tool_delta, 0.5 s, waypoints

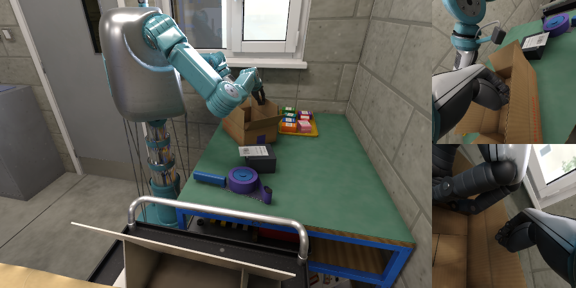R 213 412 1133, 32 94 12, 29 -22 93, 0, tips 14 47 121, 24 49 125, 3 49 124. L 77 408 1131, 0 100 0, -83 0 55, 0, tips 13 -42 122, 23 -51 126, 3 -51 126. Base. Camera 1409, -1 49 87, 100 3 0

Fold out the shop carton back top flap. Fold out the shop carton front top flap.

R458549533500500500500t500495501i498501501m500502501 L563532531500500500500t505468483i496523487m502513493
